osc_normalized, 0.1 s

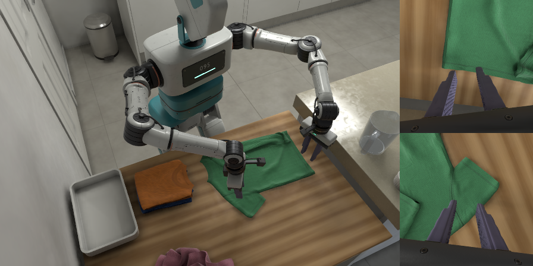R 536 -120 882, 7 14 -99, 68 -73 -6, 37. L 572 213 878, 0 0 -100, -100 -7 0, 37. Base. Camera 938 -565 1952, -52 35 -78, 58 82 -2

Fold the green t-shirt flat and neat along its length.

[0.050, 0.003, -0.011, 0.008, -0.011, 0.108, 0.42, 0.024, -0.009, -0.006, 0.000, 0.008, -0.066, 0.42, 0.000, 0.000, 0.000]
